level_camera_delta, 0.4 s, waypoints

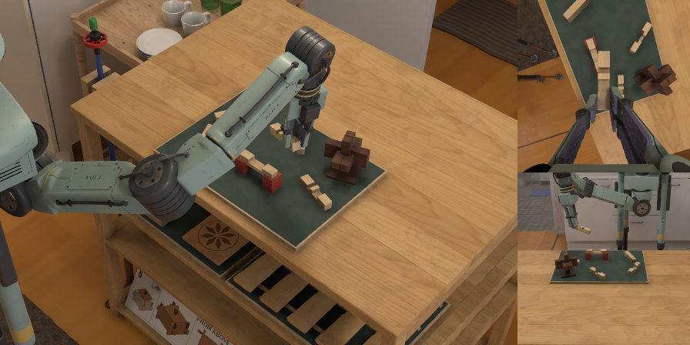R 86 1173 1303, -8 99 15, 89 0 47, 19. Base. Camera 1380, 1 70 71, 100 -1 0

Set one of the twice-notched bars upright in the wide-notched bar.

R486489516473450478491 B500500500
